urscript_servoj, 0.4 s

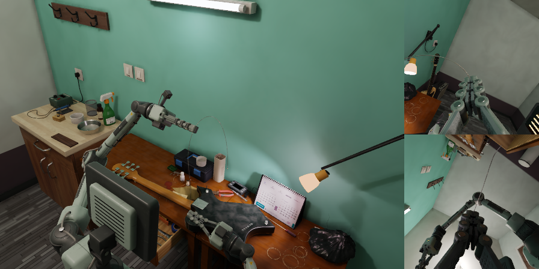R joints 38 52 -43 116 -26 44 82, 450 -6 943, -5 98 16, -95 0 -32, 0. L joints 99 41 -46 91 -39 57 16, 477 19 1314, 0 -100 0, -77 0 64, 0. Torso joints 235. Camera -167 -493 1788, 69 51 -52, 60 -80 3
servoj([0.6708, 0.9104, -0.7433, 2.0332, -0.4622, 0.7677, 1.4278]) # right
rq_move(255) # right
servoj([1.7351, 0.7238, -0.7992, 1.5819, -0.6754, 0.9965, 0.2741]) # left
rq_move(255) # left
set_torso([0.235])

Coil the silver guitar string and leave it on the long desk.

servoj([0.7906, 0.7850, -0.6424, 1.7166, -0.5792, 1.0848, 1.0222]) # right
servoj([1.7079, 0.7414, -0.7995, 1.6405, -0.6814, 0.9610, 0.2806]) # left
